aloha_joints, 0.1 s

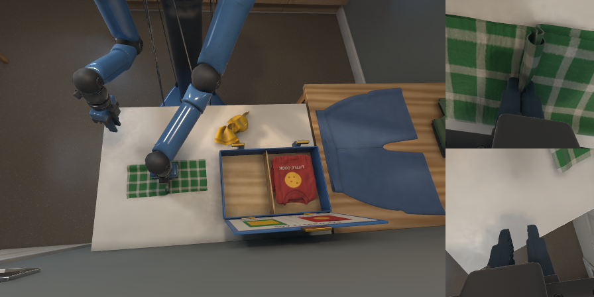R joints 11 -10 134 2 -113 -86, 380 -267 132, 21 0 -98, 95 -25 20, 20. L joints -32 38 47 0 -85 32, 559 -82 14, 0 -1 -100, 0 -100 1, 6. Torso joints 681. Base. Camera 751 64 947, -31 9 -95, 6 100 7
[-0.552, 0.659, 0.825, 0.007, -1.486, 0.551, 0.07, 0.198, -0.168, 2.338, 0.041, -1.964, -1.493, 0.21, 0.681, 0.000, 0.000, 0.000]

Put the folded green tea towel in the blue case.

[-0.550, 0.655, 0.819, 0.006, -1.479, 0.549, 0.04, 0.197, -0.165, 2.336, 0.041, -1.965, -1.493, 0.21, 0.681, 0.000, 0.000, 0.000]
